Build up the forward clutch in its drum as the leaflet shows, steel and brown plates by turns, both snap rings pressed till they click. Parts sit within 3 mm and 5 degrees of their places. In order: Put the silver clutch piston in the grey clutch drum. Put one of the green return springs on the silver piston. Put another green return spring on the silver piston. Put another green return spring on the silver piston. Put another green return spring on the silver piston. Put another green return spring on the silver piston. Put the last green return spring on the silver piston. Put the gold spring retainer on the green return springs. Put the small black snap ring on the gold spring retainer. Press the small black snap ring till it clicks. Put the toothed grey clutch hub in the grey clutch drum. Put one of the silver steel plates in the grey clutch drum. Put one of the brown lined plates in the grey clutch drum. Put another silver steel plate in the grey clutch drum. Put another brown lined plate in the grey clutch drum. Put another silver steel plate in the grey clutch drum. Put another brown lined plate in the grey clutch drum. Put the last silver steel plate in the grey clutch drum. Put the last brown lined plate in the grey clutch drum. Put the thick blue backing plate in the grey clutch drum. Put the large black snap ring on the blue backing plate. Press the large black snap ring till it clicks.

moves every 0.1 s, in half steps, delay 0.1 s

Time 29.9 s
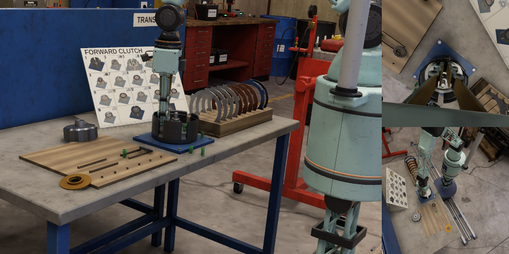C516 R486625693500600500510500599014e513426689

hold
R500492500
R500470500
R503444498500502500507
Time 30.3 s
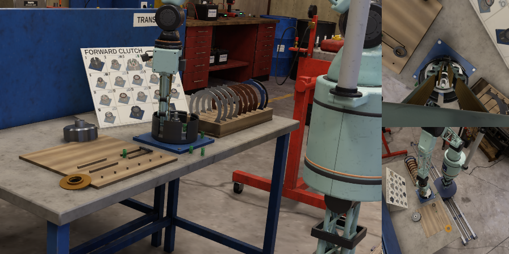C516 R486624693500600500510500599017e515423689

R512422489500504500500
R524418475500506500500
R543436454499510498500
R559464439499512498500
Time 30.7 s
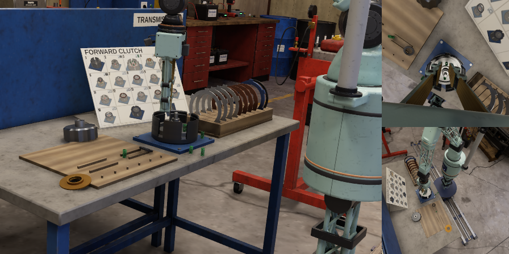C516 R490608690499600500514500599024e528410684

R567494429500512497500
R571512428500512497500
R567526429499512498500
R567536433498512497500
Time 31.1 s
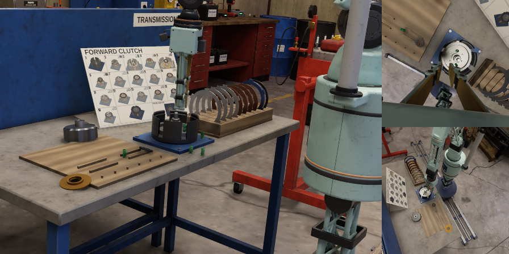C516 R504607675499600501523499597024e530408672

R564546435498512497500
R554556445498512497500
R540564460500510497500
R525560474
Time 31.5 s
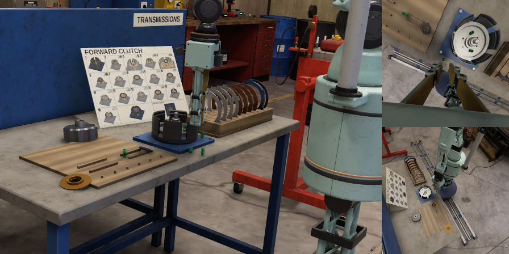C516 R516617662500600500531500595024e520417661

R512548486
R505530496497502500500
R500514500
R500504500
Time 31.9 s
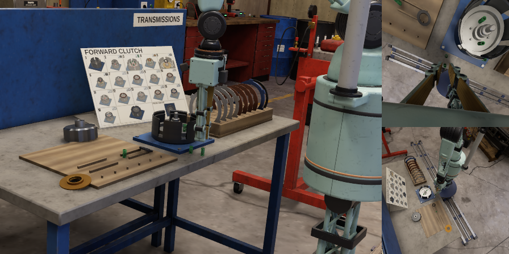C516 R518626660500600501533499594024e514424659

hold
hold
hold
R500520500
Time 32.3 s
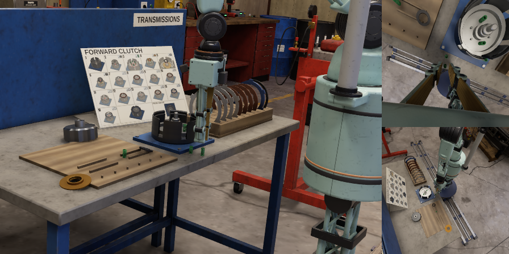C516 R518626660500600500533500594024e514424659

R500540500
R498544501
R501530502
R501514502
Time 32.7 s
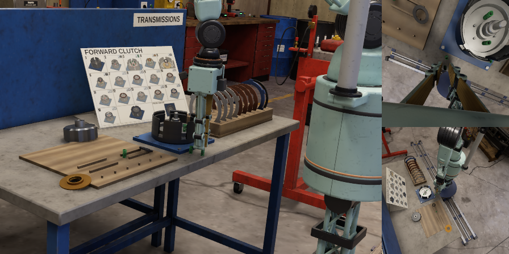C516 R518634660500600500533500594024e507432659

hold
hold
R502498499500500500476
hold
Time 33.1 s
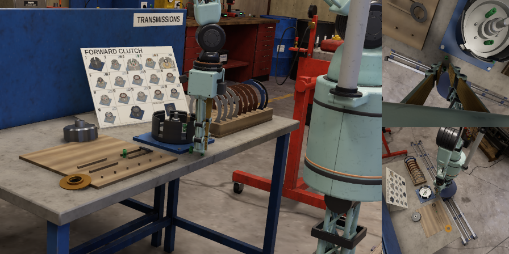C516 R519635660500600500533500594024e506433659

hold
hold
hold
hold
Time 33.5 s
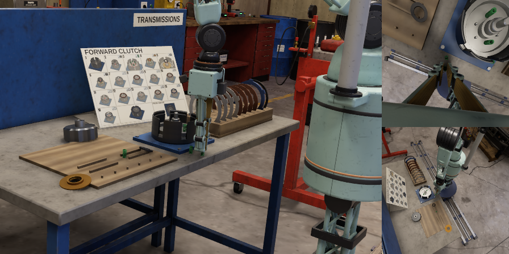C516 R519635660500600500533500594011e506433659

R498496501
R498476501
R498450504500502500500
R491428514500512500500
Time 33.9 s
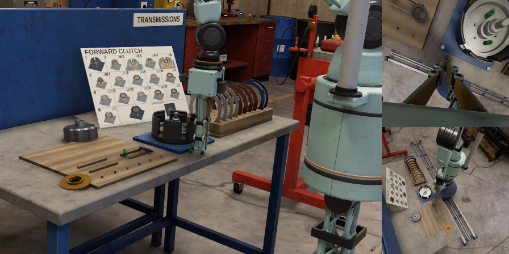C516 R518631660500600500533500594010e511427660

R481418529500522500500
R472420546499530498500
R465428558500534497500
R459440565500536497500
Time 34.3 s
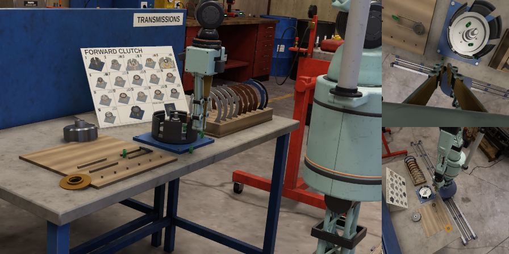C516 R513613669500600500551500586010e526411669

R455450570500536500500
R452458577501536502500
R452464580503536500500
R450476581503536500500
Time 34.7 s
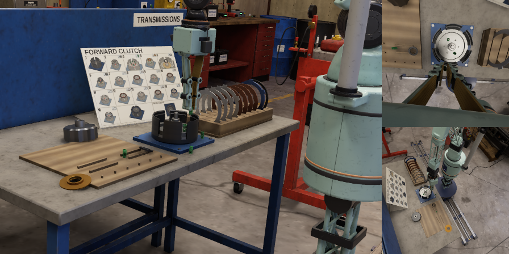C516 R503603684501600498572501569010e534405682

R449492582503536500500
R453524574504536502500
R461552561504534502500
R474574539504524502500
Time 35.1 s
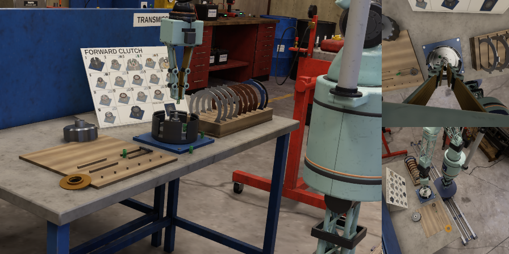C516 R495605698501600498586500551010e529410693

R490576520504514502500
R496562505
R500542500502502503500
R502520499
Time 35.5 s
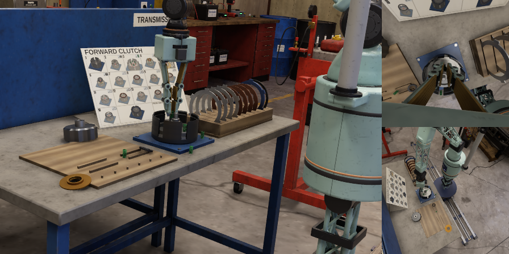C516 R492619702501600500591500542010e520420696

R502508499
hold
hold
R500506500
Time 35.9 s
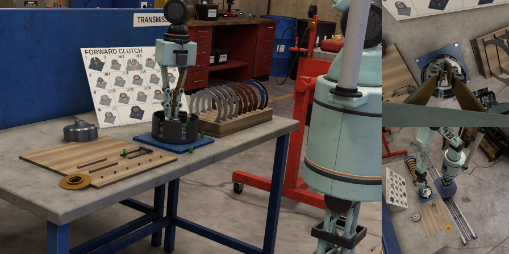C516 R492620702500600500591500542010e519421696

R502512499
R499516498
R500518497
R502518499
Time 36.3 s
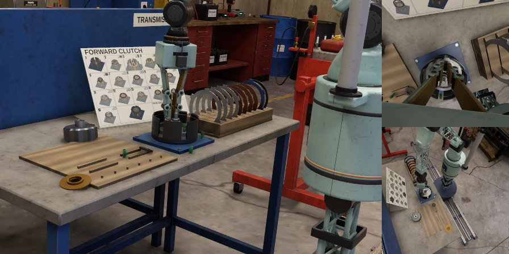C516 R492623701500600500591500542010e517423696

R500516500
R500510500
hold
hold
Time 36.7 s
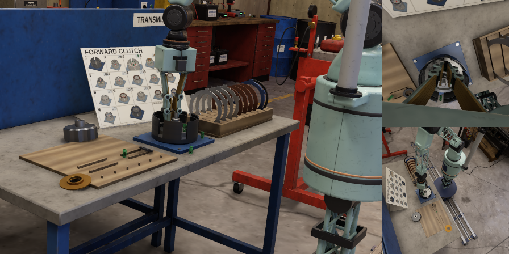C516 R492625701500600500591500542010e515425697

R500500500
hold
hold
hold
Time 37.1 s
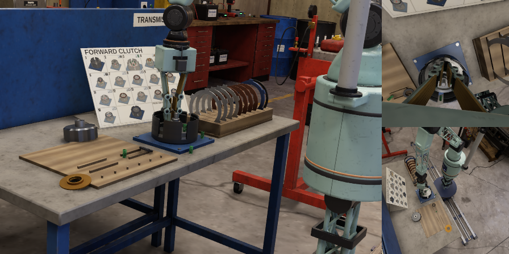C516 R493625701500600500591500542010e515425696

R500500500500500500510
R500500500500500500506
hold
hold
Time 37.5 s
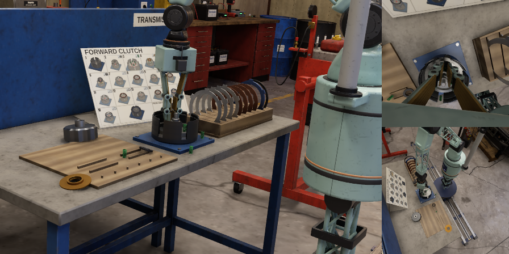C516 R493625701500600500591500542017e515425696

R500490500
R500468500
R498444494500500500507
R493424480
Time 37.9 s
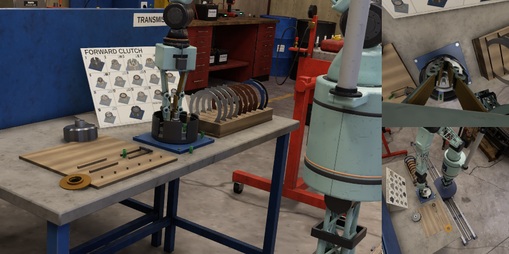C516 R492621701500600500591500542017e520420695

R482422461
R471438437
R463464416
R459486406
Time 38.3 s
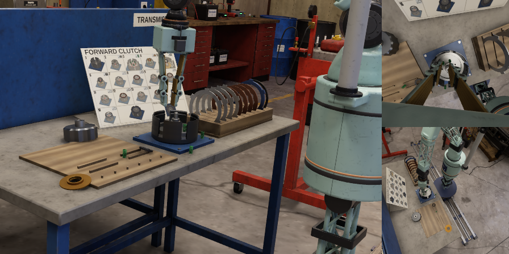C516 R488606691499600500591500542024e528410683

R459498404
R457510405
R460518405
R460522405
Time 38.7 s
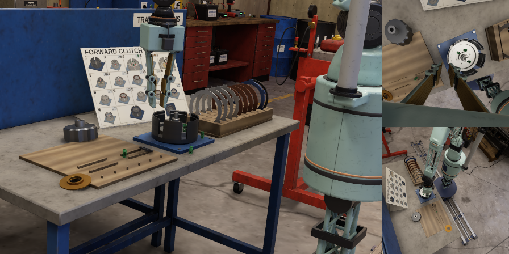C516 R479606671500600501591499542024e524413668

R457526405
R459528406
R460532408
R461534407
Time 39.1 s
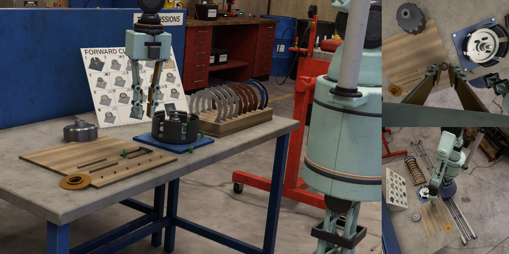C516 R470612649501600501591499542024e518420655

R465538412
R468542422
R475542442
R485538466
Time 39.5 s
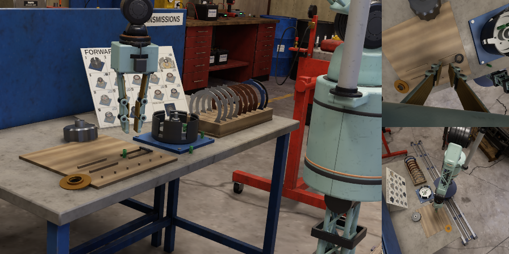C516 R463619634501600501591499542024e512429643

R495528486
R498516497
hold
R500502500
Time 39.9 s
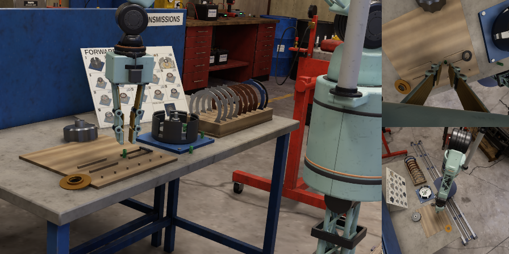C516 R462624631500600500591500542024e510432642

hold
R500502500500500500500
R500500500
hold
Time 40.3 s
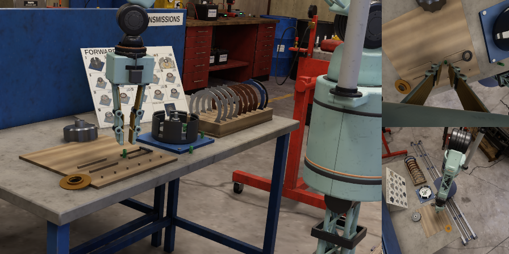C516 R462624631500600500591500542024e510432642

R500506500
R500526500
R500540500
R500540500
R501526502
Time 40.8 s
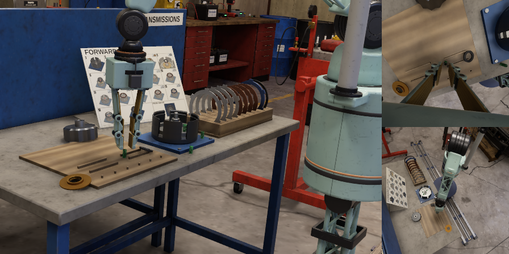C516 R462630631500600500591500542024e506437641

hold
hold
hold
R500500500500500500476
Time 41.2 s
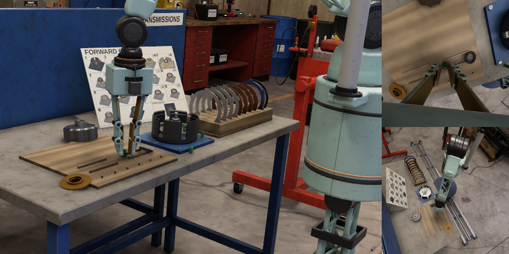C516 R462632632500600500591500542024e505438641

hold
hold
hold
hold
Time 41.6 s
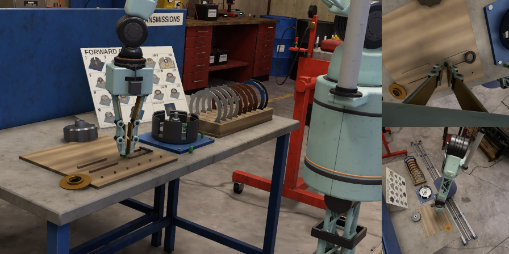C516 R462632632500600500591500542011e505438641

hold
R501490502
R505466506
R515444521
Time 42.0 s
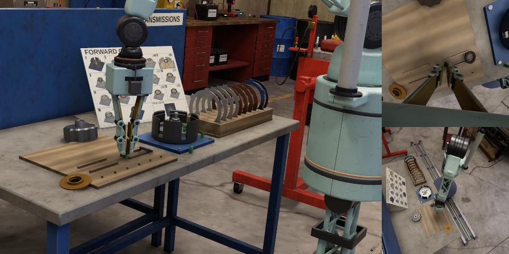C516 R462631632500600500591500542010e507435642

R536436548
R552442571
R563450583500502497500
R566458586
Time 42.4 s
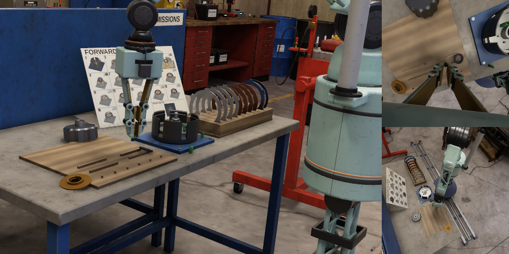C516 R471618643499600499591502542010e516422652

R566464586502502496500
R567468587
R568474589
R568482589
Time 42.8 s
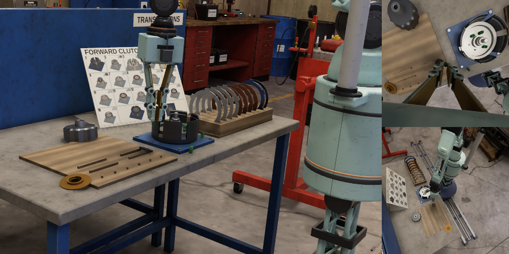C516 R485610661499600499591502541010e524413666

R566492590502502496500
R563512585
R550542568
R534560542
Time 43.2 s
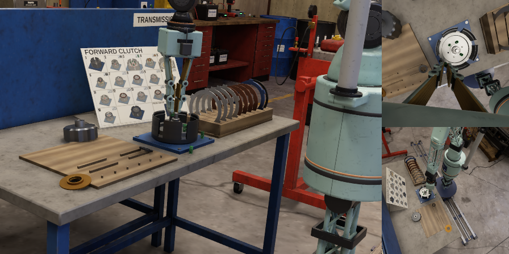C516 R499612681499600498591502541010e525412680

R515556517
R505538504
R500520500
hold
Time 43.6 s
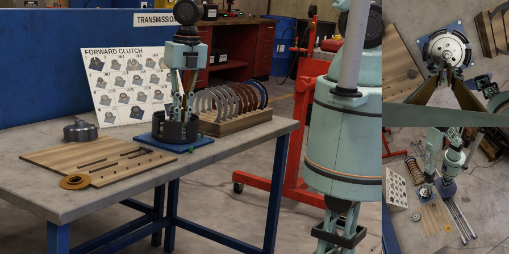C516 R501620683500600500591500541010e518419682

hold
R502506499
R502512499
R499516498
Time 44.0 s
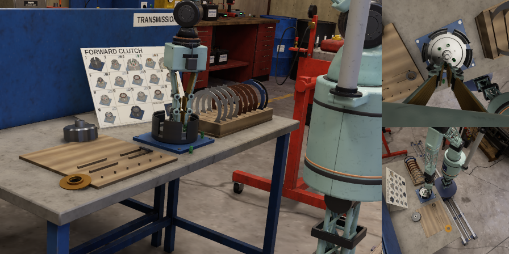C516 R501622683500600500591500540010e517420682

R499516498
R500516500
R500516500
hold
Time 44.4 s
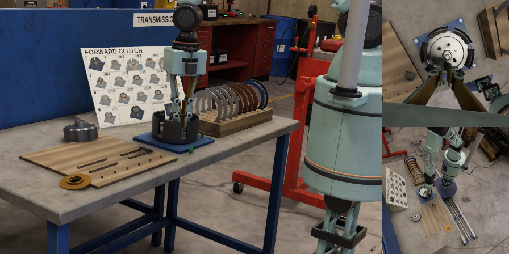C516 R501625683500600500591500541010e514423682

hold
hold
R500502500500500500510
R500502500500500500507
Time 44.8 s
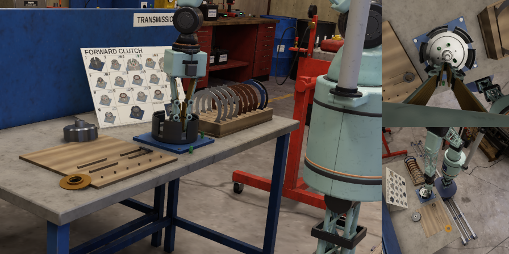C516 R501625683500600500591500540010e514423682

hold
hold
R500484500
R500460500
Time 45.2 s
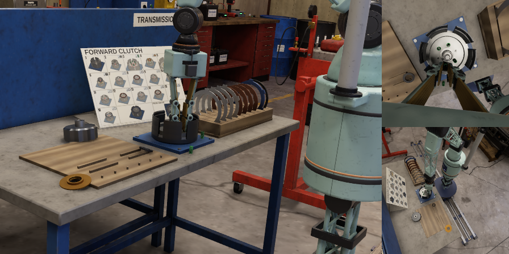C516 R501625683500600500591500541017e515423682

R504442502500492500506
R510440507500478500500
R517450513500468497500
R521460515499464498500
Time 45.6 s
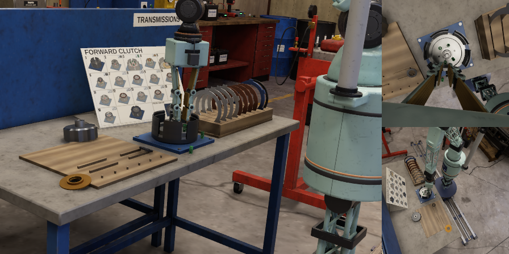C516 R502614684500600500587500550024e525412682

R523470515500464500500
R525476517500464500500
R527480517502464499500
R527482520502464499500
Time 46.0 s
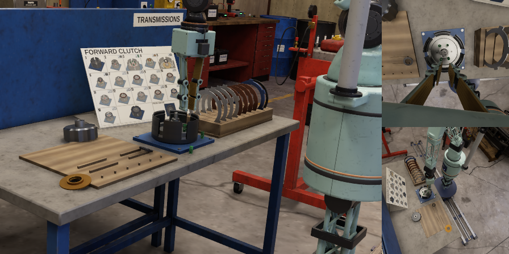C516 R507607687499600500570501571023e532407684

R527484520500464497500
R530486520500464497500
R530492520500464500500
R533498521500464500500
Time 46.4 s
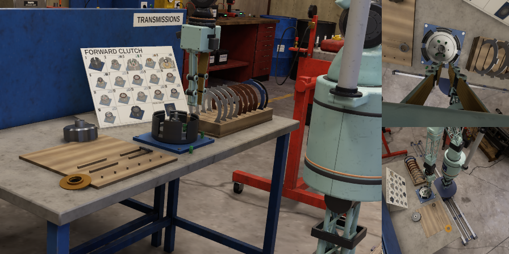C516 R513604691500600500548500588023e537404688

R533508521502464499500
R526520518500464497500
R521528515500464497500
R517532513500464500500
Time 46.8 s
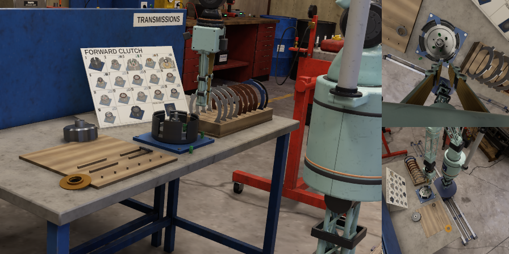C516 R520607695500600500523500597023e534406693

R512534506500464500500
R506534505500464500500
R504538505500466500500
R502540503500468500500
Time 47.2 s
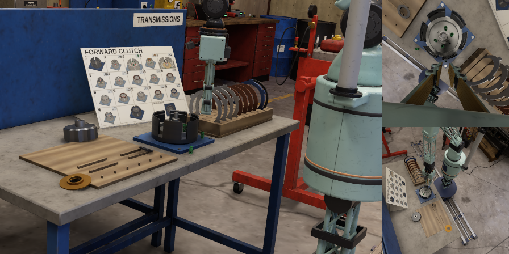C516 R522614697500600499496501600023e527413696

R503540500502476499500
R501536502502486499500
R501526502
R501514502
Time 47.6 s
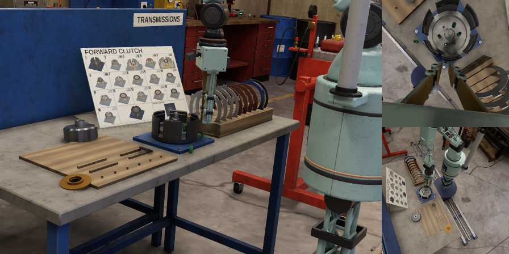C516 R522623697501600500481500598023e520420698

hold
hold
hold
R499520498
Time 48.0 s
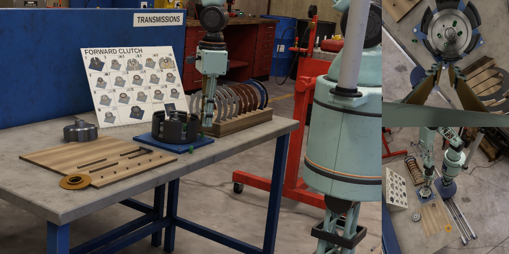C516 R523624697501600500481500598023e519421698

R499538498
R499542498
R500528500
R500514500
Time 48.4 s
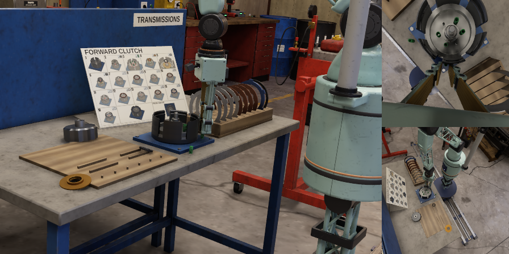C516 R523631697501600500481500598023e513429699

hold
hold
R500500500501500502477
R500500500
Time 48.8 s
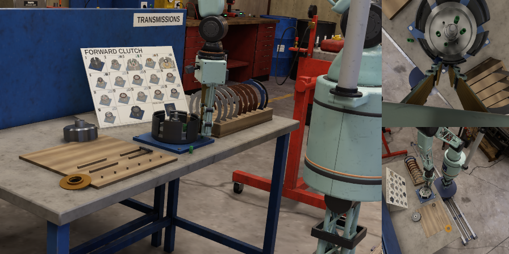C516 R522632697500600500481500598023e512429699

hold
hold
hold
hold
